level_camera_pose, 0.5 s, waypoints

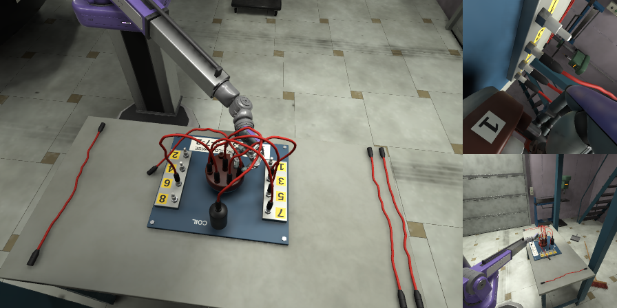R 46 709 443, -49 7 -87, 87 1 -49, 10, tips 10 33 121, 23 59 122, 5 58 123, -8 29 64, -17 31 56. Base. Camera 823, 2 82 57, 100 -2 0
R512677361451507413587501451010t500500500i500500500m500500500r500500500l500500500 B500500500

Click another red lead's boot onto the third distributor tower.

R515668372458507410591505458021t500494500i500508501m500508500r500500503l500500502
